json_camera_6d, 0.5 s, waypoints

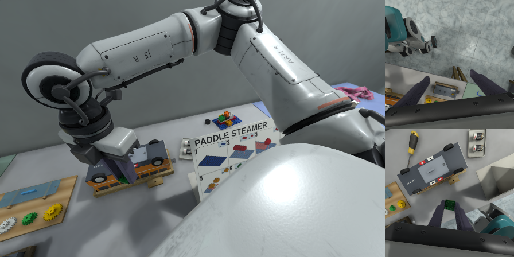R -179 126 354, -1 74 68, 97 18 -18, 31. L -444 327 -19, 0 73 68, -74 46 -49, 128. Base. Head -42 43. Camera 531, 0 -73 -68
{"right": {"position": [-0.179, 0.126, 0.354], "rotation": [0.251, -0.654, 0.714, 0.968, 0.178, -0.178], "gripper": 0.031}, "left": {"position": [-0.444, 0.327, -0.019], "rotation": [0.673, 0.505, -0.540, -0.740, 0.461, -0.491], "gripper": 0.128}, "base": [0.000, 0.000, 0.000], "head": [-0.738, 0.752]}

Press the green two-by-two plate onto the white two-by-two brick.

{"right": {"position": [-0.051, 0.041, 0.479], "rotation": [0.477, -0.596, 0.646, 0.879, 0.327, -0.347], "gripper": 0.000}, "left": {"position": [-0.444, 0.327, -0.019], "rotation": [0.673, 0.505, -0.540, -0.740, 0.459, -0.492], "gripper": 0.128}, "base": [0.000, 0.000, 0.000], "head": [-0.737, 0.752]}
